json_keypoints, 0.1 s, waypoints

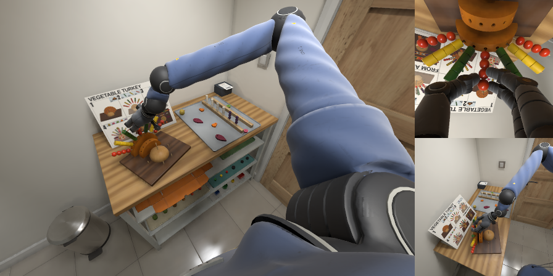R 818 -53 188, 66 31 -69, -43 90 0, 12, tips 0 -19 176, 15 13 178, -15 17 178. Base. Camera 127 -48 665, 62 -37 -69, -51 -86 0
{"arm": {"points": [739.2, -90.4, 270.6, 824.9, -67.5, 188.2, 811.3, -38.7, 188.3], "thumb": [0.0, -19.2, 175.8], "index": [15.2, 12.9, 177.5], "middle": [-15.2, 17.4, 177.8]}, "base": [0.0, 0.0, 0.000]}

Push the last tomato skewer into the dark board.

{"arm": {"points": [738.8, -90.3, 271.1, 822.0, -62.0, 188.8, 813.5, -43.9, 188.8], "thumb": [0.0, -19.8, 175.8], "index": [15.2, 14.0, 177.5], "middle": [-15.2, 18.2, 177.7]}}
